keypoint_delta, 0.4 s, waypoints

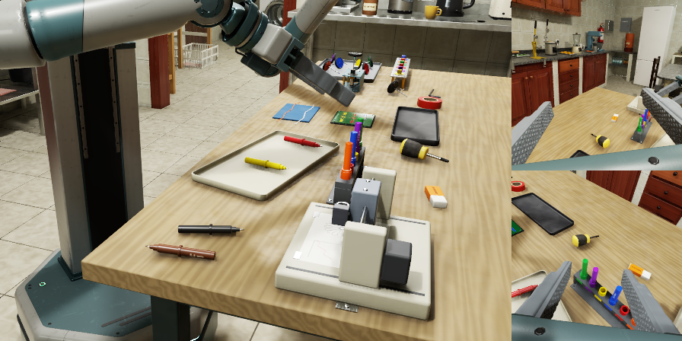R 132 192 809, 79 55 28, 33 0 -94, 72. L 290 50 1196, 25 7 -97, -95 -19 -26, 128. Camera 348, 1 38 92, 100 -3 0

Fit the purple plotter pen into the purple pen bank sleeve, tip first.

R493468497451557486454557477 L500500500
